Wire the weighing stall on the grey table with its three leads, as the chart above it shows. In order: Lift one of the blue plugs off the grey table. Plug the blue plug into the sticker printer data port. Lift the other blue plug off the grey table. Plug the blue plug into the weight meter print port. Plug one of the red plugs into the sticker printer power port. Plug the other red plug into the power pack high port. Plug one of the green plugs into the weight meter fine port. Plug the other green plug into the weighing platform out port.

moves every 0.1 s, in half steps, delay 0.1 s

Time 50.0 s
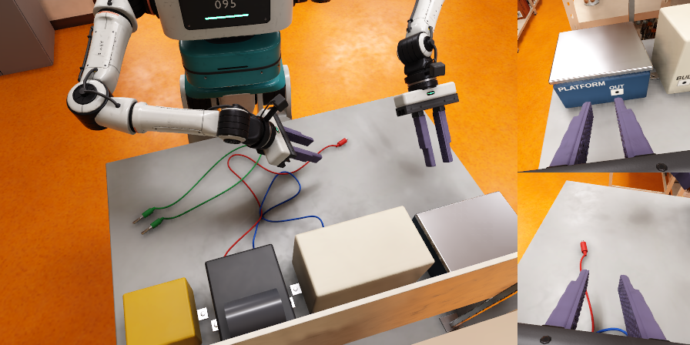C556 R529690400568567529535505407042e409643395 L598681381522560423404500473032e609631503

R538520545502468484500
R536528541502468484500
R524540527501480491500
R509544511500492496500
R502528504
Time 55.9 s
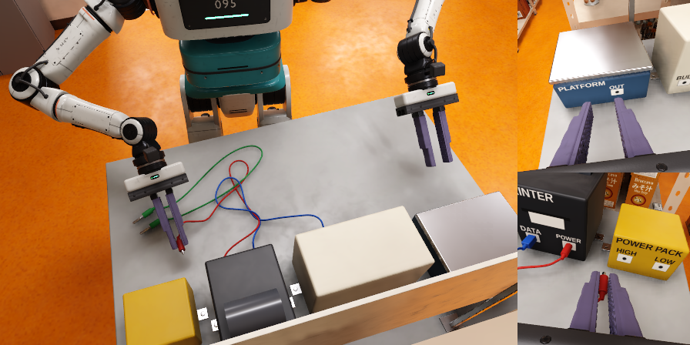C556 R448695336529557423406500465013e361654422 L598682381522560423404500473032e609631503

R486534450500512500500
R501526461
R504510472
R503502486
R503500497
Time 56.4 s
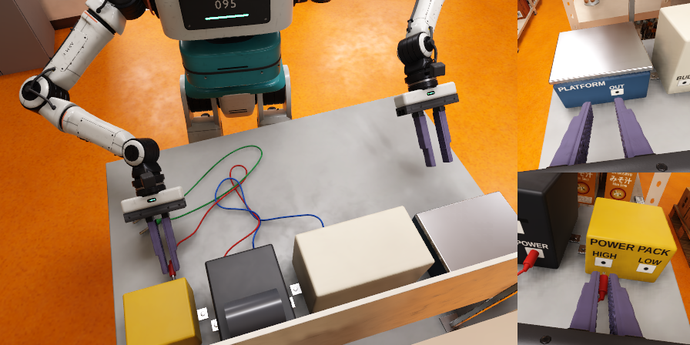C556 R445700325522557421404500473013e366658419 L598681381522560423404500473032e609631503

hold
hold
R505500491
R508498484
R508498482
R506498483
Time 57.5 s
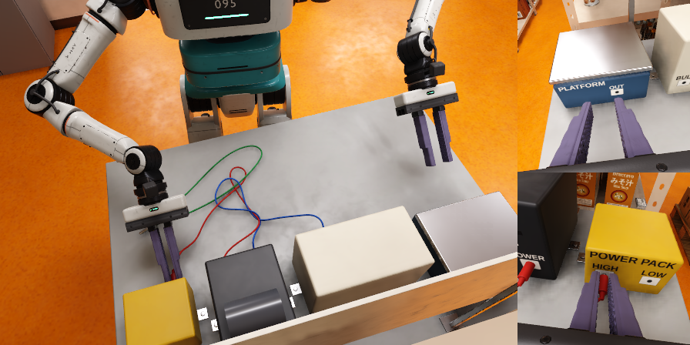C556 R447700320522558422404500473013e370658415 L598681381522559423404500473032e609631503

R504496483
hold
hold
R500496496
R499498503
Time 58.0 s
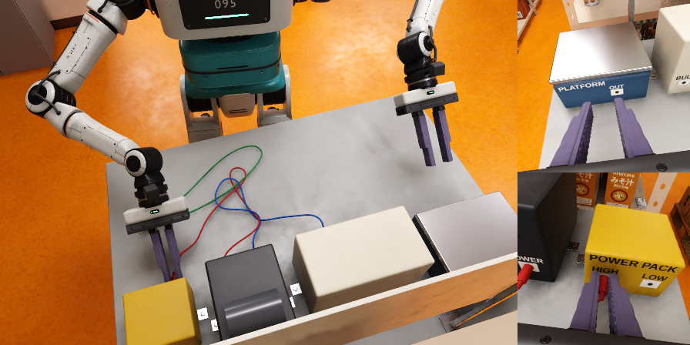C556 R447700319522559422404500473012e371657414 L598681381522559423404500473032e609631504

R500498504
R500498504
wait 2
R500498500500500500514
R502498499500500500519
hold
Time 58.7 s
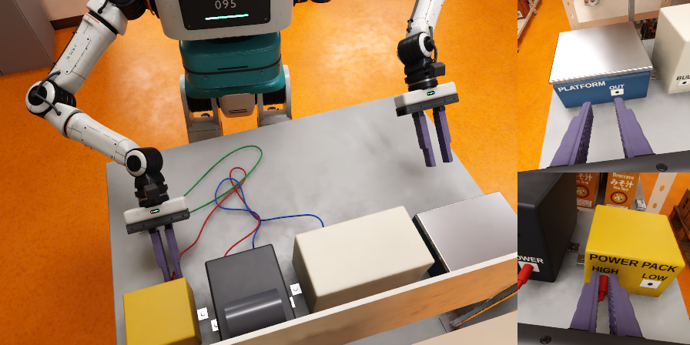C556 R447700319522557421404500473012e371658415 L598681381522560423404500473032e609631503

R499498498
hold
R500502500
hold
R499500503e497492499 L495500498500502500500
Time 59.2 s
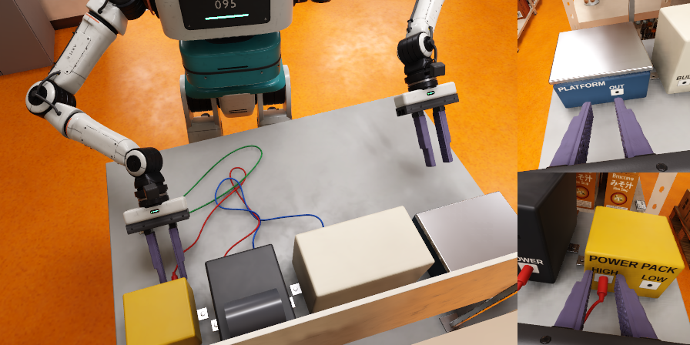C556 R448700319522557421404500473031e371658415 L598681381522560423404500473032e609631504

R495488515 L471502497500506500500
R492472529 L441506494500512500500
R486460540 L410506491500518500500
R478448546 L392508490500524500500
R470438543 L385510489500526500500
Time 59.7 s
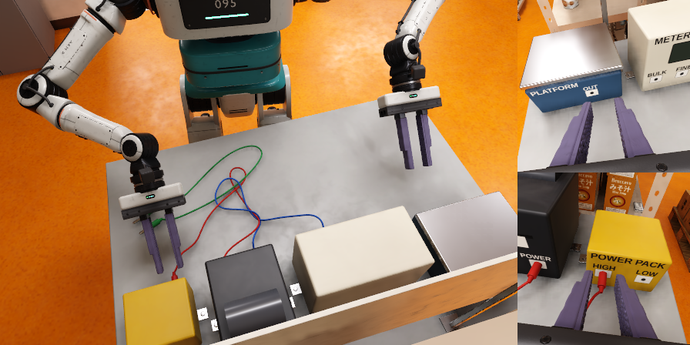C556 R445693326522557421404500473031e366655417 L583682379513559421401500484032e610630499

R462434535 L383510489501524502500
R453430528 L383508489501524502500
R447426524 L384508491500526500500
R446424522e456450535 L384508491500526500500e494484407
R450424520e461448536 L384508491500526500500e485480400
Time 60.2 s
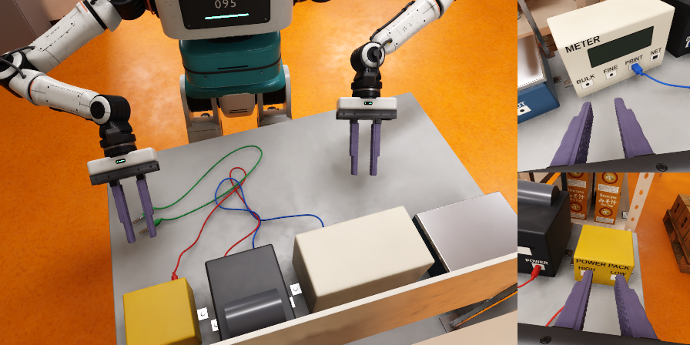C556 R433674335522557421404500473031e355645425 L551685376494560420400500507032e611627479

R456436518 L386508490500524500500
R467452514 L384510491503524501500
R481474508 L384508491501526502500
L386508490500526500503
L387508492500526500500
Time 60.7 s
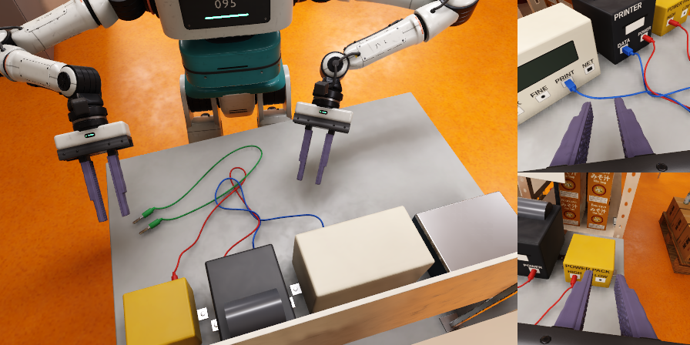C556 R424661339522557421404500473031e347636432 L519687374476560424405500531032e604623451

L385510493500526500505e440496412
L385508493500526500500e437500420
L385508493501524502500e434506428
L387508492501524502500e432504435
L387506492498526501503e428498441
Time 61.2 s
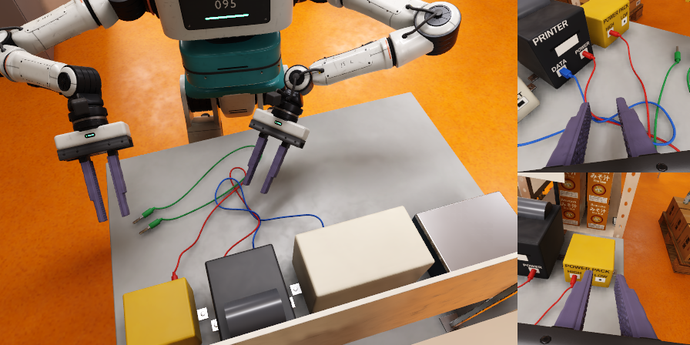C556 R424661339522557421404500473031e347636432 L487690371459560432415500552037e588624427

L386508495498526501500e424502447
L386508495500526500500
L387506494500526500500
L389506493501524502504
L396514493501522502500
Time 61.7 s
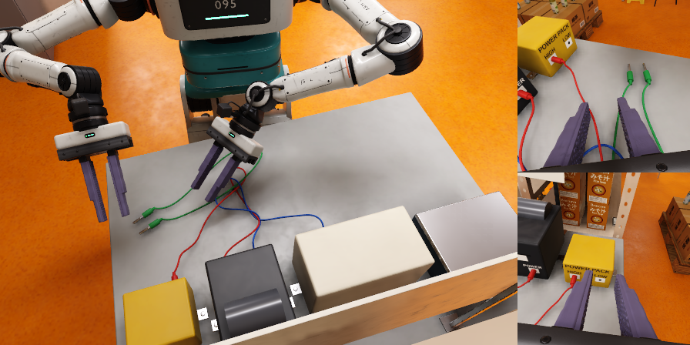C556 R424661338522557421404500473031e347636432 L455692370443560443429500571044e566624412

L407522495500522500500
L443536497500514500500
L480544498
L499530498498502501500
L502510499
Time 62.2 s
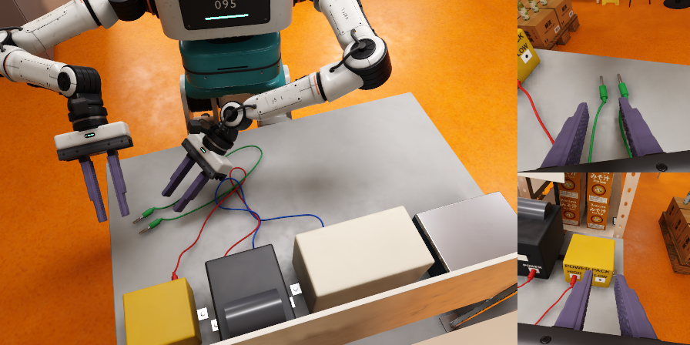C556 R424661338522557421404500473031e347636432 L439701369437560451439500579044e550628407

L500500500500500500500
hold
L502500499
L499500498500500500494
L485502489
L469502476500498500483
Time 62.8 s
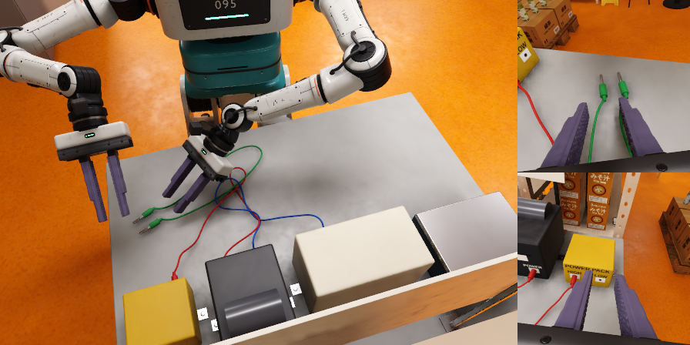C556 R424661339522557421404500473031e347636432 L439701368436560451439500579044e550629407

L455506464500496500500
L450512462
L462526470
L477536481
L491530493
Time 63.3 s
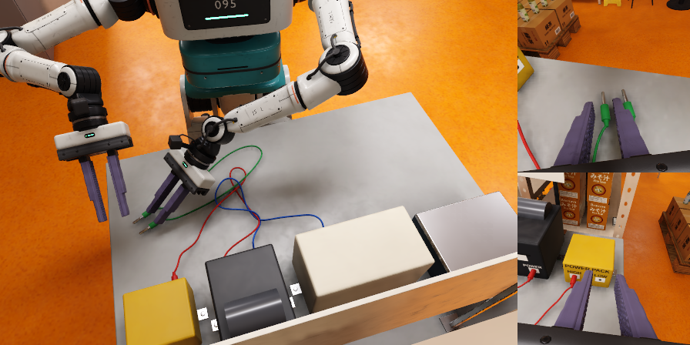C556 R424661339522557421404500473031e347636432 L428704360437560451438500578027e537631406

L497518499
L500508500
L500504500500498500500
hold
hold
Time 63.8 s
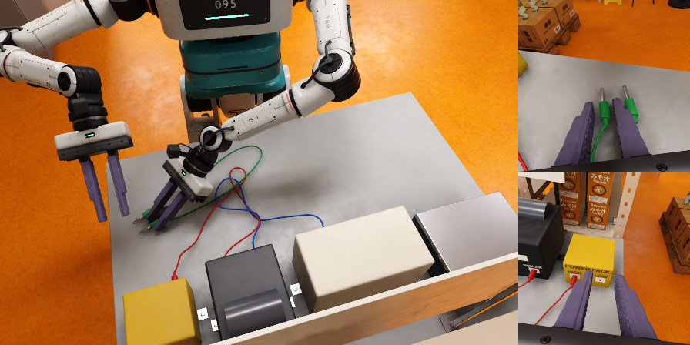C556 R424661338522557421404500473031e347636432 L426709359438560450437500578027e535635406

hold
L500500500500500500473
hold
hold
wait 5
L503478501
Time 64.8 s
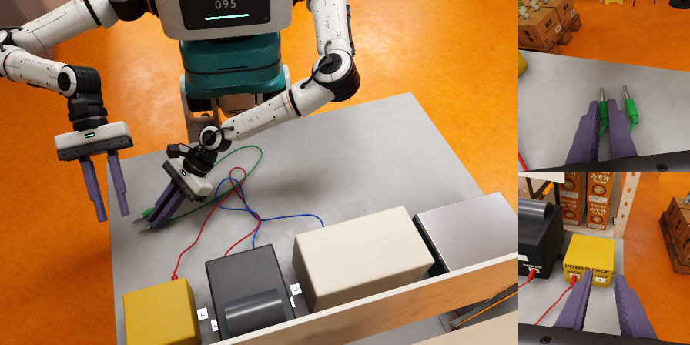C556 R424661339522557421404500473031e347636432 L426709359438560450437500578012e535635406

L509456501500498500500
L541452500500488500500
L576462501500478500500
L598474503500472500500
L609484503500468500500
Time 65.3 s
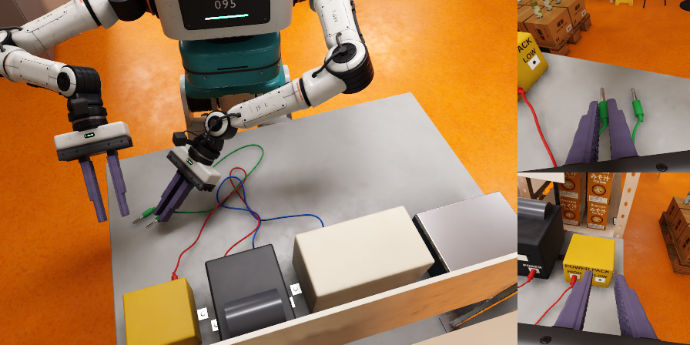C556 R424661338522557421404500473031e347636432 L435700360442560444431500572012e543629406

L616486502500464500500
L616488504500464500500
L616490504500466500500
L618492504499464498500
L618494504501464497500
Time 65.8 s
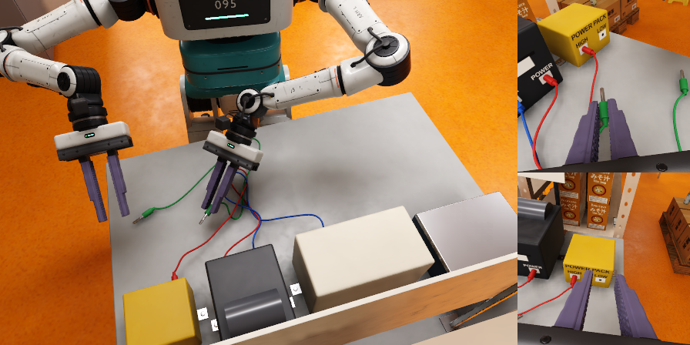C556 R424661339522557421404500473031e347636432 L466695361462559429412499547012e563629411

L619496505502464499500
L620498507500464500500
L620500507499464498500
L620500507499464498500
L620502507502464499500
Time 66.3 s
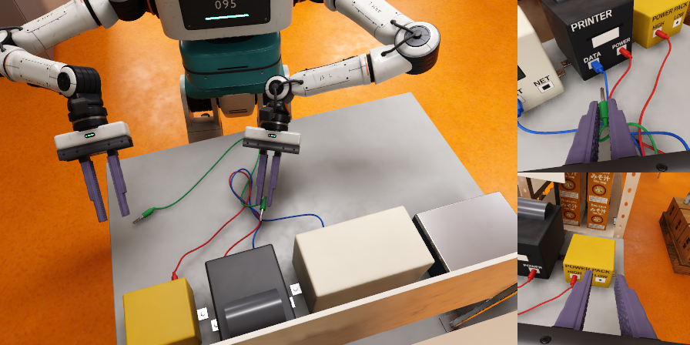C556 R424661339522557421404500473031e347636432 L499694363487560421401500516012e579629420

L618504508502464499500
L619504510500466500500
L616504509499466498500
L605508503499468498500
L576524484500478500500e517502521
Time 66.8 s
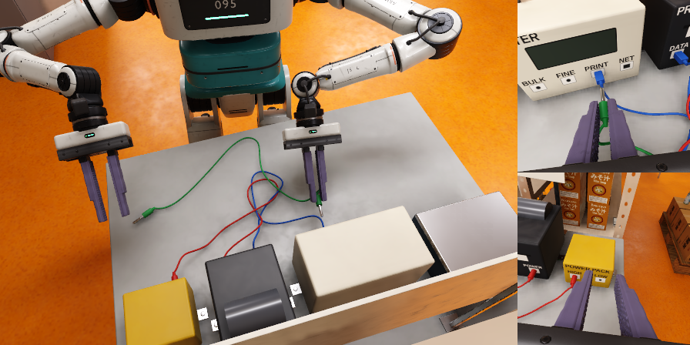C556 R424661339522557421404500473031e347636432 L531694365513560421401500484012e593630432

L547536468500488500500
L525528466
L511512474
L503502486
hold
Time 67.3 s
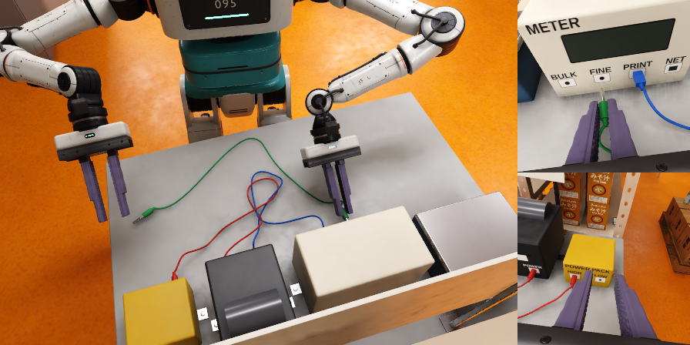C556 R424661338522557421404500473031e347636432 L544701359522560423404500473012e594631435

L499500498
hold
L501498497
L503498490
L505498481
L505500481502500499500
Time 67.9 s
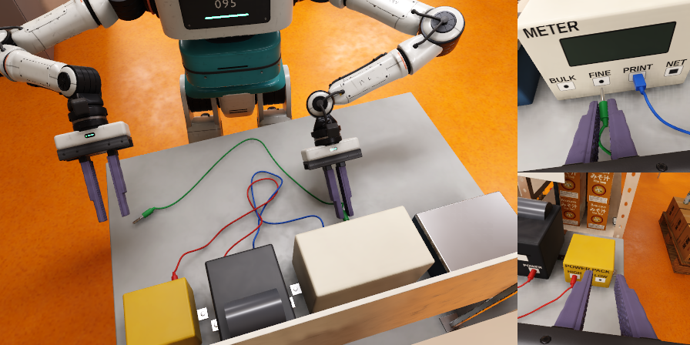C556 R424661339522557421404500473031e347636432 L544700357522560423404500473012e594631434

L504500483
L504500483
L505500481
L507500480
L506500478
